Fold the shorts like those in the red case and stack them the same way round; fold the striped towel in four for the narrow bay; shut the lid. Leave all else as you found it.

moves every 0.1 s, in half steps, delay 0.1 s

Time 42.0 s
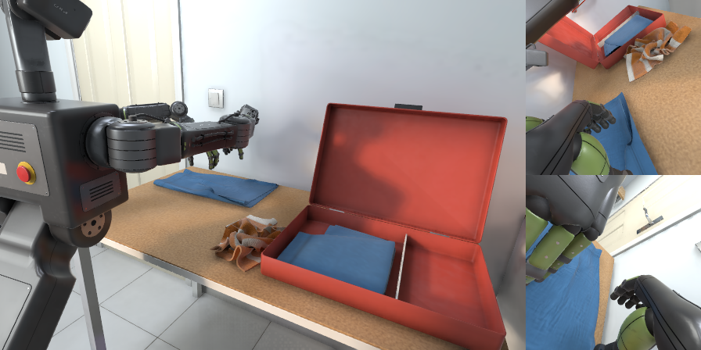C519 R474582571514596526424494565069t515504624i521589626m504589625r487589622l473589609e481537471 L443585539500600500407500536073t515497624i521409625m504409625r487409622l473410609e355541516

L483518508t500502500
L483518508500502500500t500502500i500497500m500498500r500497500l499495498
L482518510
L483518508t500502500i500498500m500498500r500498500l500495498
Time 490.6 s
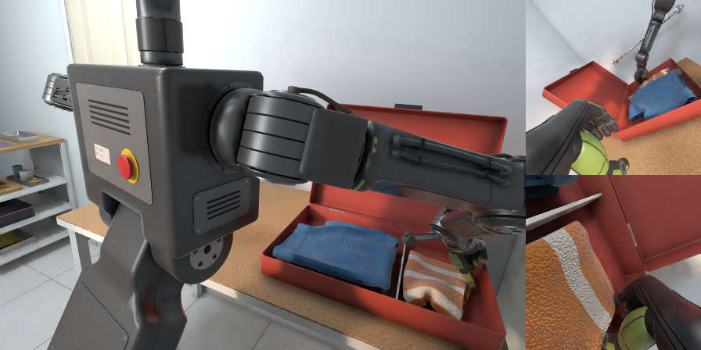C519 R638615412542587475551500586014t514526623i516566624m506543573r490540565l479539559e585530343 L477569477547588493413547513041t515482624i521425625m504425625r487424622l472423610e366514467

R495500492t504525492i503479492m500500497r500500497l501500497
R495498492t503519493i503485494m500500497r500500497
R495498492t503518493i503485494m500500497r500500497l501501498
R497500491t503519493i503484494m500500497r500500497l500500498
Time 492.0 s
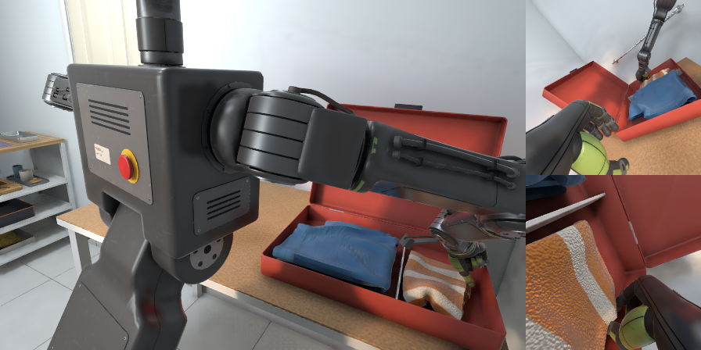C519 R636615409542587476551500586000t513539622i517555623m506545562r490542556l478541551e585530340 L477569477547588493413547513041t515482624i521425625m504425625r487424622l472423610e366514467

R502492501t505521491i503479490
R503494507t503523490i500478489
R504494512
R506492516t504516494i500484493
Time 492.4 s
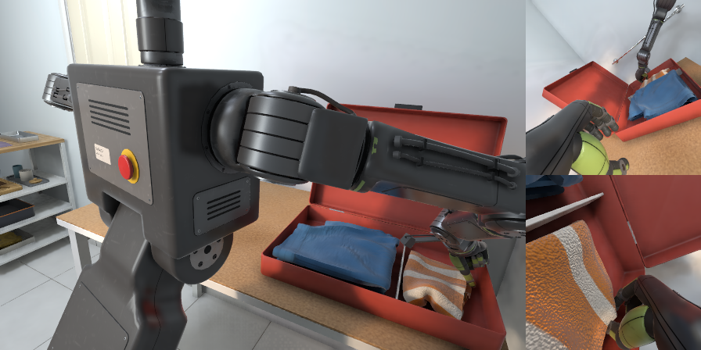C519 R637614410542587475551500586000t513540622i519554623m506545562r490543555l478542551e585530340 L478569477547588493413547513041t515482624i521425625m504425625r487424622l472423610e366514467

R507494519t504508498i500491497e501496524
R507498519
R508498517
R506498516
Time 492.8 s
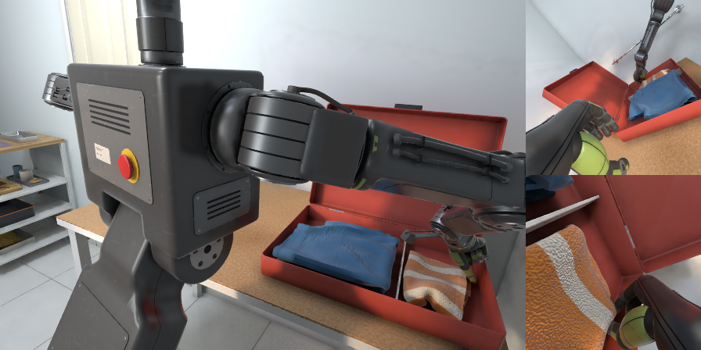C519 R639614414542587475551500586000t511539623i516554624m506545562r490543555l478542551e585529344 L478569477547588493413547513041t515482624i521425625m504425625r487424622l472423610e366514467

R506496513t505510497
R505496508
hold
hold
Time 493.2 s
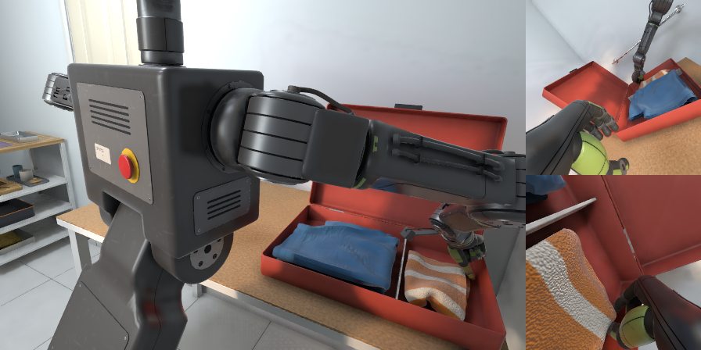C519 R640614417542587475551500586000t511539623i516554624m506545562r490543555l478542551e585530348 L478569477547588493413547513041t515482624i521425625m504425625r487424622l472423610e366514467

hold
R503498499t505508497i501492497m500500501r499500501l500500501
R504498501t504502499i500498499m500499505r500498503l500500503
R504498505t504494501i499505501m500499509r500498506l501498506
R503498507t504490502i499510502m500499506r500498509l501498505
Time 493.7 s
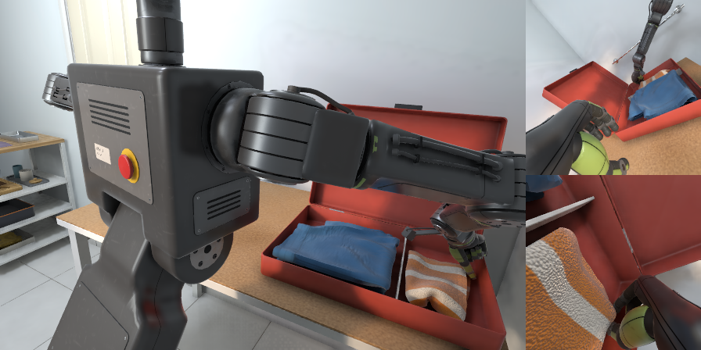C519 R641614417542587475551500586000t511539623i516554624m506545564r490542557l478542552e585530348 L477569477547588493413547513041t515482624i521425625m504425625r487424622l472423610e366514467

R505498508t503488501i499513501m500500503
R505498508t501492501i499508501m500500502l500500502
R502498508t500492500i499508500l500500502
R503498507t500496500i500504500m500500502
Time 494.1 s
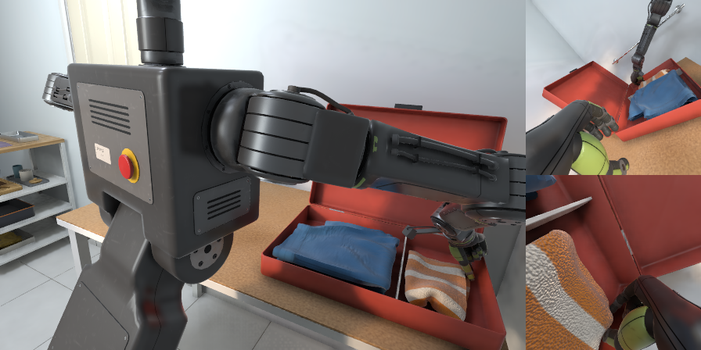C519 R642614419542587475551500586013t515527624i515567626m507544571r490540565l478540557e585531350 L478569477547588493413547513041t515482624i521425625m504425625r487424622l472423610e366514467

R503498507t500493500i500507500m500500502
R503498507l500499501
R503490502m500500502
R501482498
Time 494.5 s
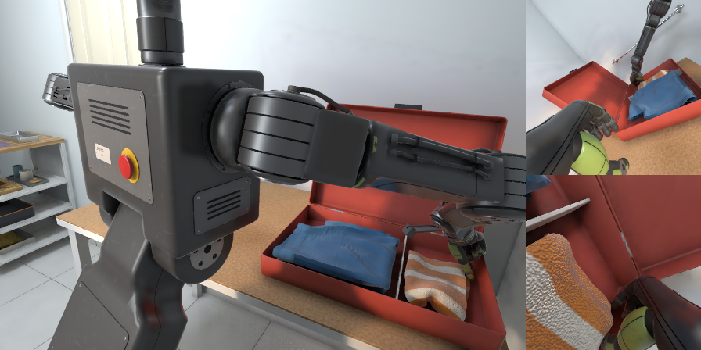C519 R643614421542587475551500586024t515520624i515574626m507544573r490540566l478540559e584531352 L478569477547588493413547513041t515482624i521425625m504425625r487424622l472423610e366514467

R499470497l501500501
R499462497
R496456499
R494450498501500503500e506468487
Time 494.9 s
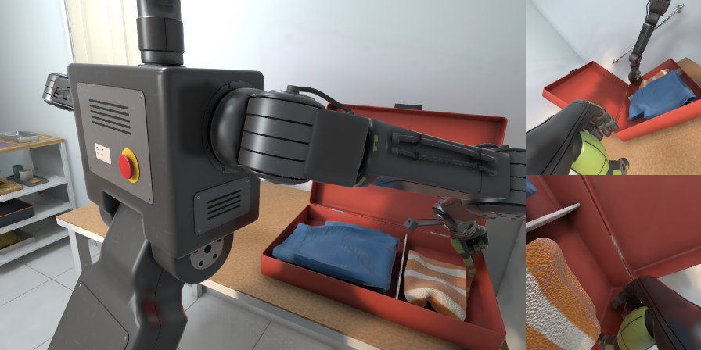C519 R643608421542587476551500586026t515519624i515575626m507544574r490540566l479539560e585528351 L478569477547588493413547513041t515482624i521425625m504425625r487424622l472423610e366514467

R487444494505496510500e508462474
R479438484510492518500e506458451
R473440473511488524500
R471446467511484524500
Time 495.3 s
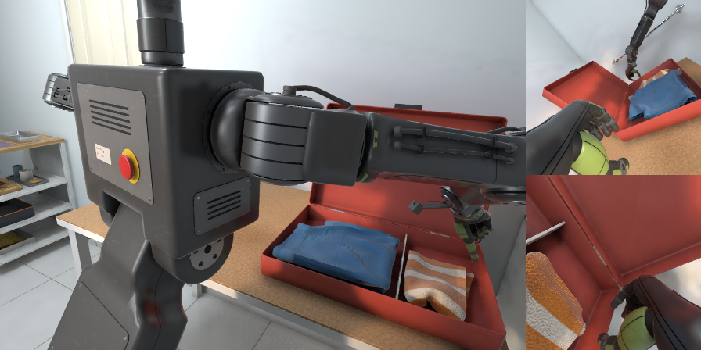C519 R640597420536591480548500588026t515518624i515575626m507544574r490540566l479539560e587521344 L477569477547588493413547513041t515482624i521425625m504425625r487424622l472423610e366514467

R480468475509488515500
hold
R497498501
hold
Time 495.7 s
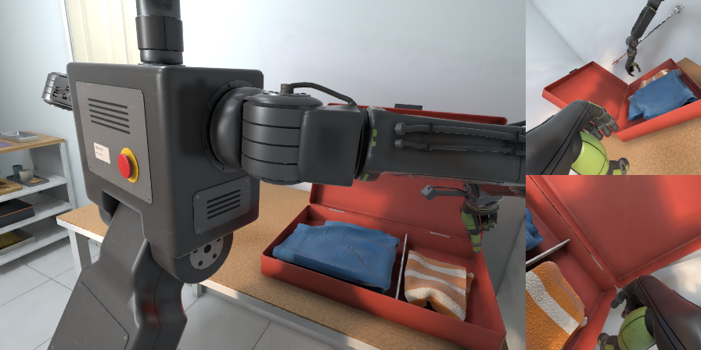C519 R636590416527596489541499591026t515518624i515575626m507544574r490540566l479539560e586516334 L477569476547588493413547513041t515482624i521425625m504425625r487424622l472423610e366514468

hold
hold
R498498496
R498498496
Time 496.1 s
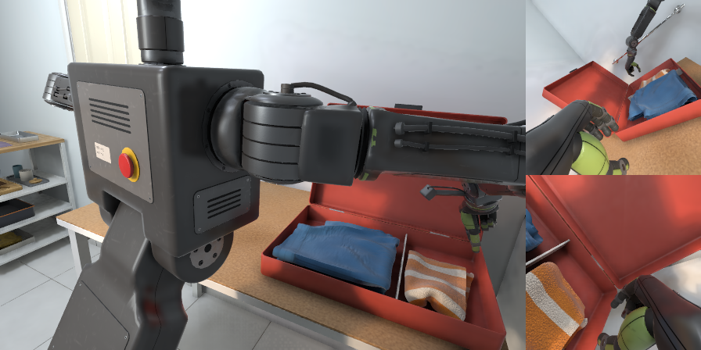C519 R636590416527596488541499591026t515518624i515575626m507544574r490540566l479539560e586516334 L478569477547588493413547513041t515482624i521425625m504425625r487424622l472423610e366514468

hold
hold
hold
Rt500497501i500505501m499500504r500500501
Rt500487501i502514501m499503520r500499514l500499504
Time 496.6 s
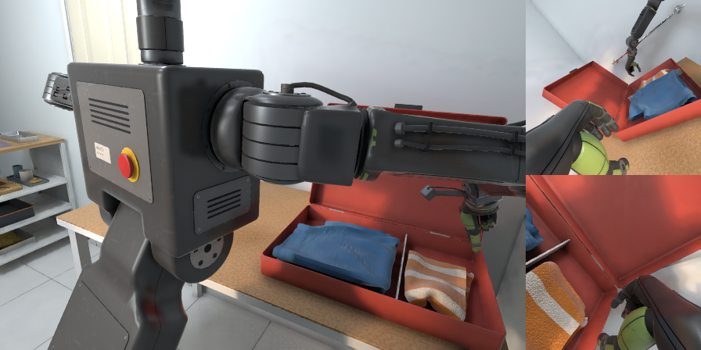C519 R636590416527596488541499591026t515518625i515575626m507544575r490540566l479539560e586516334 L478569477547588493413547513041t515482624i521425625m504425625r487424622l472423610e366514468

Rt500478501i503523500m497524542r498511539l501500525
Rt500477499i505523498m498554544r497544553l497523545
Rt500482497m499552528r497560539l492558538
Ri503507498m501534507r499549515l492562516
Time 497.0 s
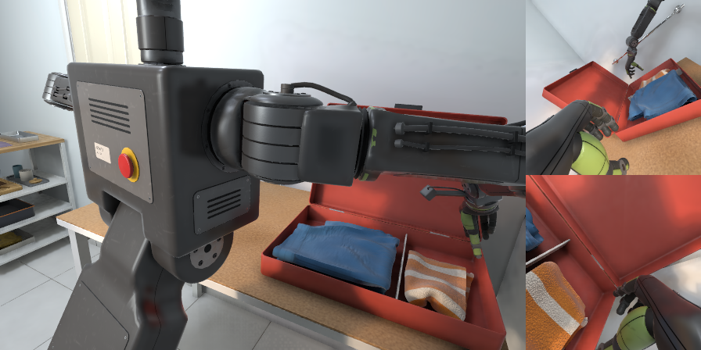C519 R636590416527596488541499591070t515497626i518599626m503567618r488552608l479540588e586516334 L478569477547588493413547513041t515482624i521425625m504425625r487424622l472423610e366514468

Rm500517500r501525501l497537498
Rr501513498l500513495
Rt500501500i500501500m500503500r500506498
R497498498r500502499
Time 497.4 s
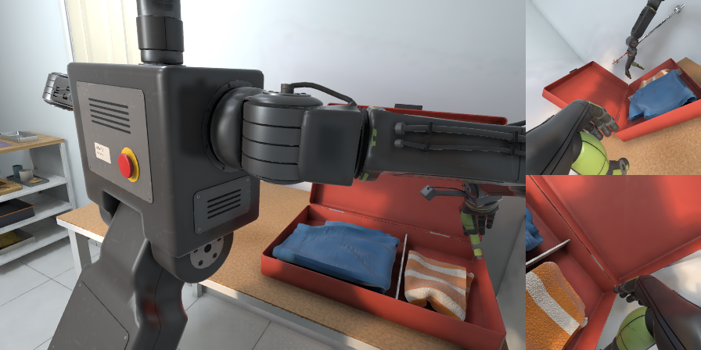C519 R636590416527596488541499591096t515488623i521604625m504606626r488605622l472600604e586516334 L478569477547588493413547513041t515482624i521425625m504425625r487424622l472423610e366514468

R494500498501502503500t500503501i500497501m500496500r500497500l500501500
R492500497i500497501r500497500
R491500499502502504500t500505501i500495501m500496500r500495500l500499501
R491502499502502504500t500506502i500499501m500501500l500497501
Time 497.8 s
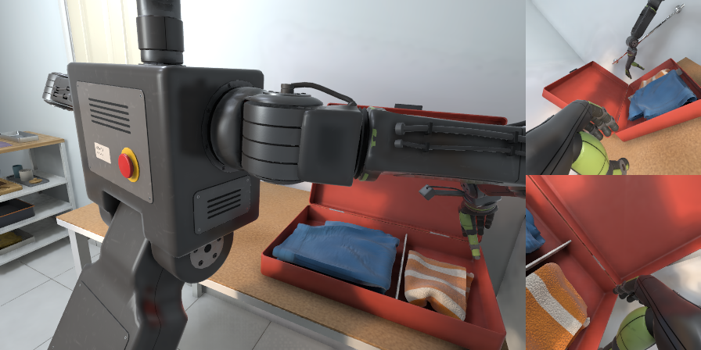C519 R635590416525596488542500591096t515491624i521602625m504602626r488603622l472602604e586516334 L478569477547588493413547513041t515482624i521425625m504425625r487424622l472423610e366514468

R491502499502502504500t500513502i500495501m500499500r500496500l500496502
R491502499502502504500t500503500i500496500m500496500r500497500l500499501
R491502499501502506500t500500499m500496500r500495500l500497502
R491504499501500506500t500498499m500496500r500496500l500498501
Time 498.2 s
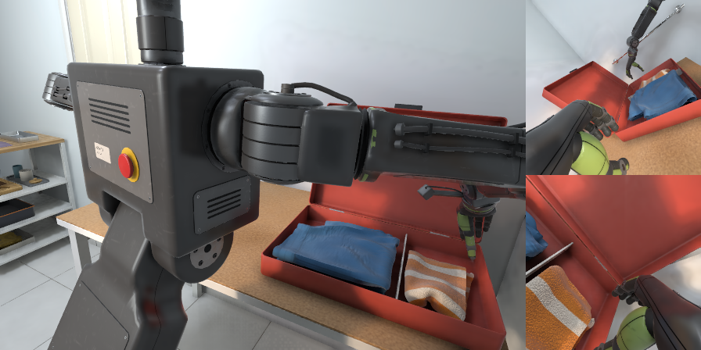C519 R633592416522597490544500590083t515500625i521596626m504599626r488598622l472599605e586517334 L478569477547588493413547513041t515482624i521425625m504425625r487424622l472423610e366514468

R491504499502500504500t500502499i500498499m500496499r500495500l500496502
R492504497502502504500t500503500i500497500m500496500r500496500l500497501
R492504497504502505500t500504500i500496500m500495500r500495500l500497501
R492504497504502505500t500504500i500495500m500495500r500496500l500498501
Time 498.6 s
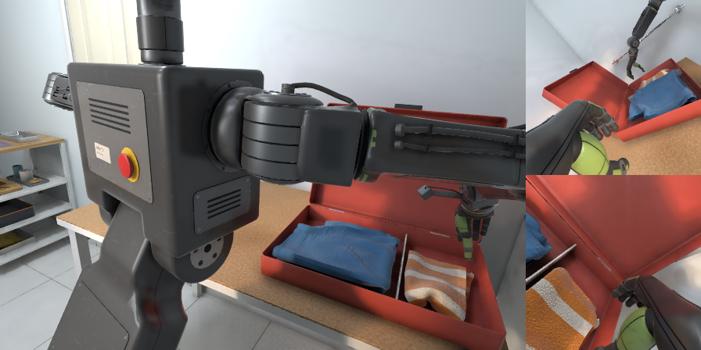C519 R631593416519598490544500590079t515501624i521594625m504595625r488592622l472595607e586517333 L478569477547588493413547513041t515482624i521425625m504425625r487424622l472423610e366514468

R492506497502502504500t500504500m500495500r500495500l501494502
R494506498502502504500t500504500i500496500m500495500r500496500
R494506498502502504500t500504500i500495500m500495500r500495500l500493501
R494506498502502504500t500504500i500495500m500495500r500496500
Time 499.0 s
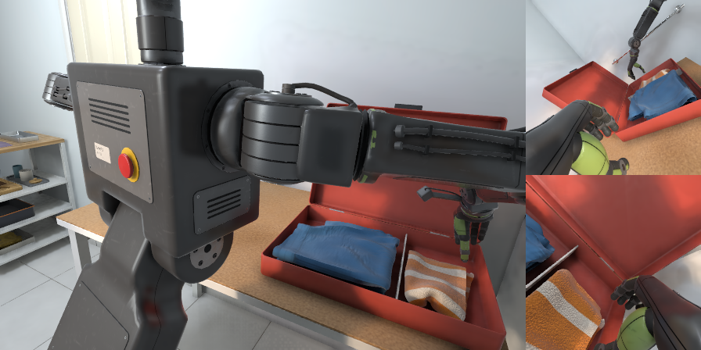C519 R630595416515599493546500589067t515506625i521588625m504588625r488586622l473588609e586518333 L478569477547588493413547513041t515482624i521425625m504425625r487424622l472423610e366514468

R491510499502502504500t500504500i500495500m500495500r500495500l500496500
R491514499504500505500t500504500i500495500m500495500r500496500l500497500
R491516499504500505500t500504500i500495500m500495500r500495500l500496500
R492516497502502504500t500504500i500495500m500495500r500496500l500496500
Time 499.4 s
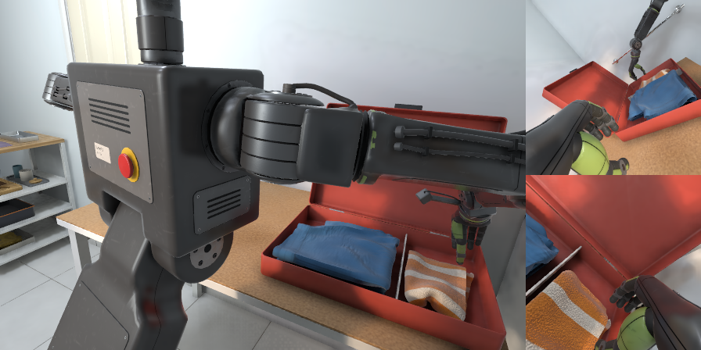C519 R628598416512599495546499589056t515510625i521581625m504582625r488581622l472583609e586519333 L478569477547588493413547513041t515482624i521425625m504425625r487424622l472423610e366514468

R492518497504502505500t500504500i500495500m500495500r500495500l500496500
R494520498t500504500i500495500m500495500r500496500l500496500
R495520497503500502500t500504500i500495500m500495500r500496500l500496500
R497516498505500503500t500505500l500497500
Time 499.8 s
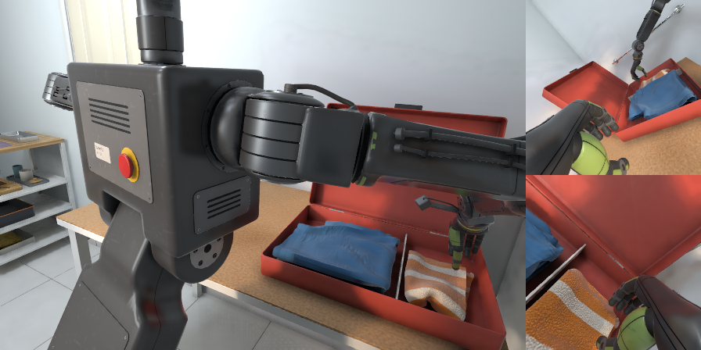C519 R627602416509600497547499588045t515515625i521575625m504575625r488575622l472577609e586521333 L478569477547588493413547513041t515482624i521425625m504425625r487424622l472423610e366514468

R497514498t500505500
R498518499t500502500i500498500
R497526498t500508498i500495499m500497499
R497528498t500502500i501500500m500499500
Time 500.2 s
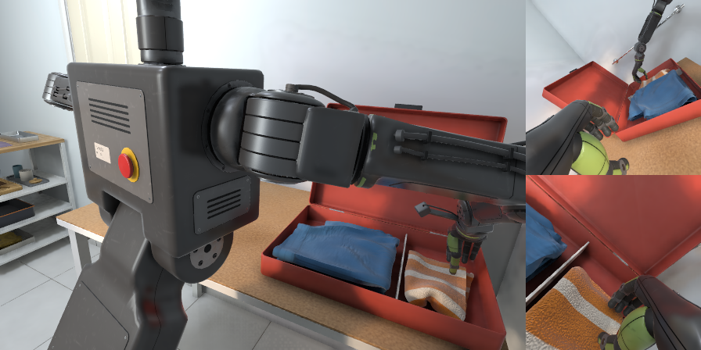C519 R627607416508600498548498588037t515520625i521572625m504573625r488573622l472575609e586523333 L478569477547588493413547513041t515482624i521425625m504425625r487424622l472423610e366514468

R498522499i500502500e501504513
R498516499
R500508500i500501500m500501500
R499504497t500499500
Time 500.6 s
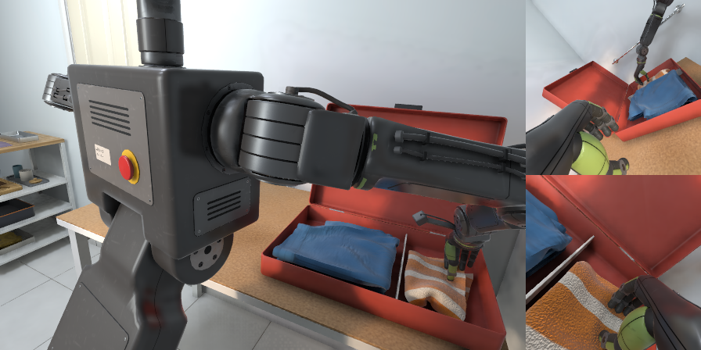C519 R627611416508600498547498588034t515522624i521571625m504571625r488573622l472575609e586525336 L478569477547588493413547513041t515482624i521425625m504425625r487424622l472423610e366514467

R498504499i500502500
Rt500498500
Ri500502501
R499502497m500502501
Ri500503501
R499500497t500498500
R499488497
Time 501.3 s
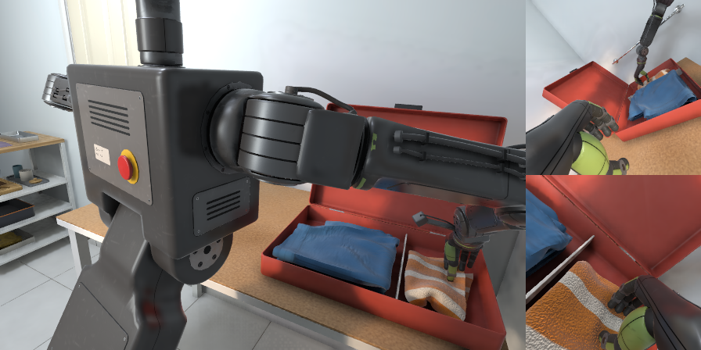C519 R627612416508600498547498588034t515522624i521571626m504572625r488573622l472575609e586525336 L477569477547588493413547513041t515482624i521425625m504425625r487424622l472423610e366514467

R499472497499500502500
R494454494i501503500
R487442487499500504500i501500500
R473446473498500506500t500501500i500499499m500499499
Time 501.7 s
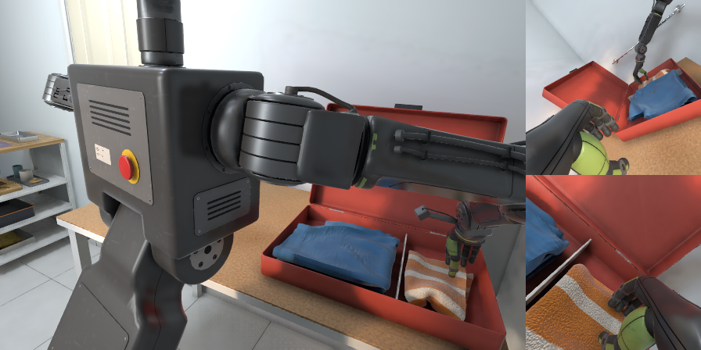C519 R626606415507600498547499588038t515520624i521574626m504573626r488573622l472575609e586523334 L478569477546588493413547513041t515482624i521425625m504425625r487424622l472423610e366514467

R461460460498500506500t501500500r500497500l500497500 L497498498
R456474454498500506500t501506499i499496499m500497499
R457482453497500505500t500504500i500496500m500496500r500497500l500497500
R455488452496500507500
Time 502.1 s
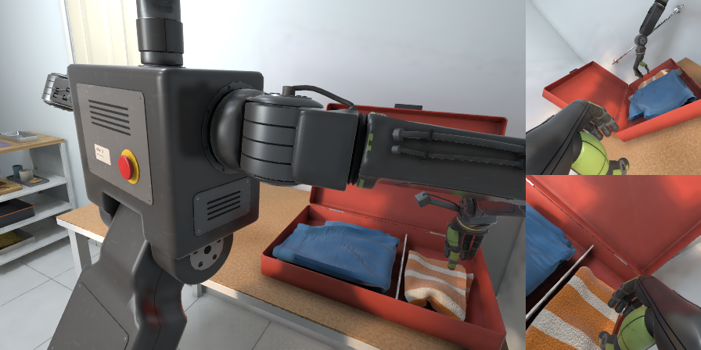C519 R619598408503600497548501588035t515522624i521572625m504572625r488571622l472573609e584519323 L477569477547588493413547513041t515482624i521425625m504425625r487424622l472423610e366514467

R454492450496500507500t500505499m500499500r500497500l500497500
R455494449497500505500t500503500i500497500m500497500
R456496447497500505500t500506499m500498500r500497500l500497500
R457498448497500505500t500501501i500497500m500497500
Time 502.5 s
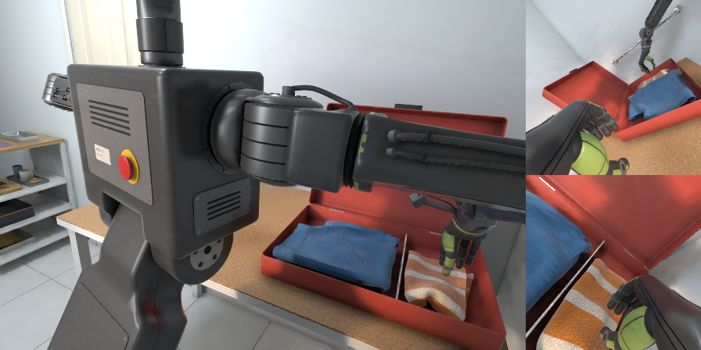C519 R609596397499600494548506588026t515527623i521568625m504568625r488568622l472570609e580518311 L477569477546588493413547513041t515482624i521425625m504425625r487424622l472423610e366514467

R461504453497500505500t500505499i500497499
R471512464495500504500t501515496i500492498m500496499
R481516478t500503500i500499500m500499500
R489512491t501507498i500496499m500498499
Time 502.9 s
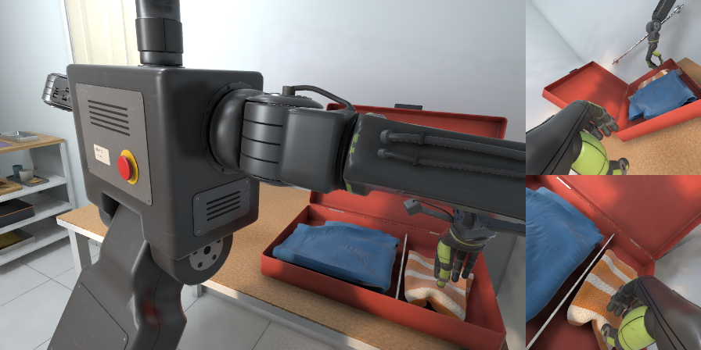C519 R601597387496600492548509587015t516534623i521563624m504565625r488566622l472568609e576517303 L477569476547588493413547513041t515482624i521425625m504425625r487424622l472423610e366514467

Rt499490503i500504502m500501501
hold
hold
Ri500501500m500501500
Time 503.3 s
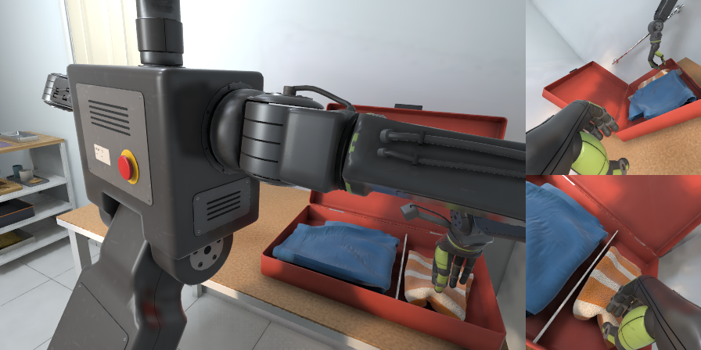C519 R600599386495599491547510587018t515532624i521564625m504565625r488566622l472568609e576517302 L477569477547588493413547513041t515482624i521425625m504425625r487424622l472423610e366514467

hold
R500498500
hold
R499498502
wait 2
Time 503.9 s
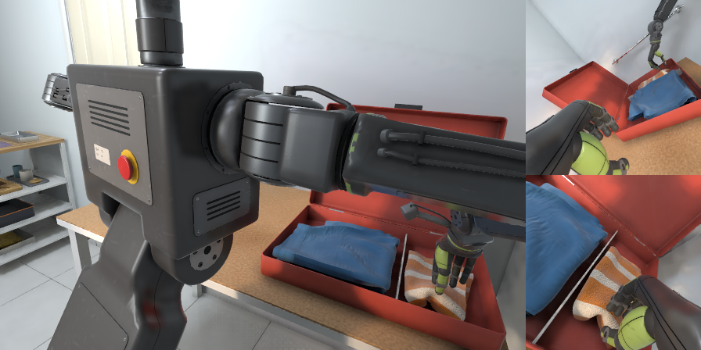C519 R600599387495599491547510587022t515529625i521565625m504566625r488566622l472568609e576517302 L477569477547588493413547513041t515482624i521425625m504425625r487424622l472423610e366514467

hold
R494506506
R490516512
R492522509
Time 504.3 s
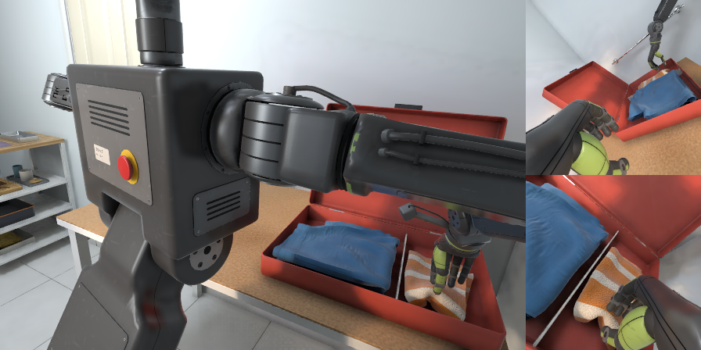C519 R599600388495599491547510587022t515529625i521565625m504566625r488566622l472568609e576518303 L477569476547588493413547513041t515482624i521425625m504425625r487424622l472423610e366514467

R498522503e509500515
R497522501
R498520499
R499520497
